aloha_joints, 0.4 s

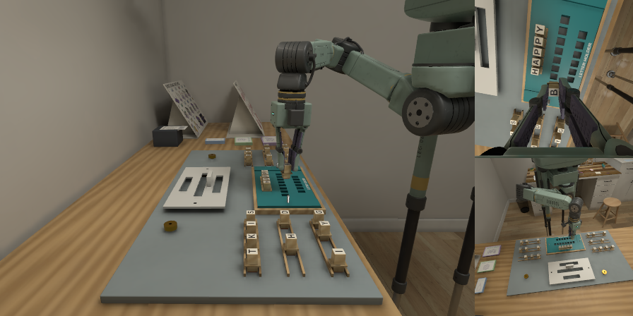R joints 84 110 -76 132 -68 85 142, 559 -78 111, 3 -1 -100, -100 4 -3, 17. Torso joints 615. Base. Camera 811 582 340, -18 -94 -30, -98 19 -2
[1.469, 1.925, -1.329, 2.307, -1.178, 1.490, 2.475, 0.14, 0.615, 0.000, 0.000, 0.000]

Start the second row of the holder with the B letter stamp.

[1.405, 1.935, -1.429, 2.328, -1.237, 1.413, 2.711, 0.10, 0.616, 0.000, 0.000, 0.000]
